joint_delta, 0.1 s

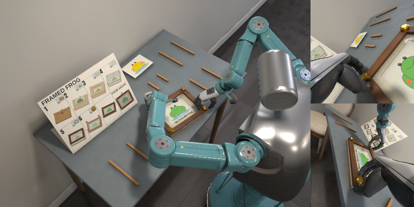R joints 122 24 -111 134 53 -62 88, 407 -8 50, 0 -1 -100, 80 60 0, 33, tips 15 22 124, 24 71 125, 6 71 125. L joints 114 43 -108 100 72 -48 42, 611 167 50, -1 0 -100, -91 41 1, 34, tips 15 -22 124, 23 -72 126, 6 -71 125. Torso joints 189. Base. Camera 43 808 1234, 39 -46 -80, -77 -64 -1

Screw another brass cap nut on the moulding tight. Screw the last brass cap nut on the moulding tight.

R527547457465569692240500t500500500i500500500m500500500 L502463500532379373796499t500500500i500500500m500500500
